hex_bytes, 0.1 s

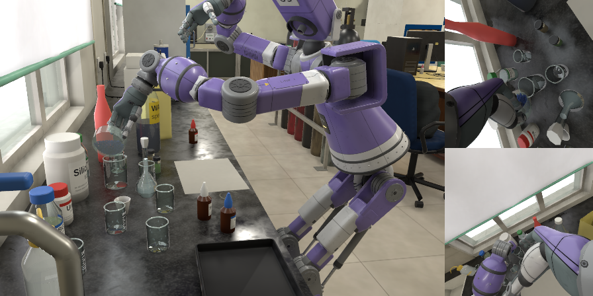R -73 36 1261, -4 57 -82, -91 32 26, 96, tips 15 -12 123, 21 106 124, 4 106 125, -13 107 122. L -277 325 1065, -14 66 -74, 68 -48 -56, 0, tips 18 -40 124, 21 -54 126, 5 -48 122, -13 -51 122. Camera 1302, 1 32 95, 100 -2 0

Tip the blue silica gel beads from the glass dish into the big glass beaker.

8008008008008008000008008008008008008008008008008008008008127F07E27AC78E82BFFF800800800800800800800800800800800800
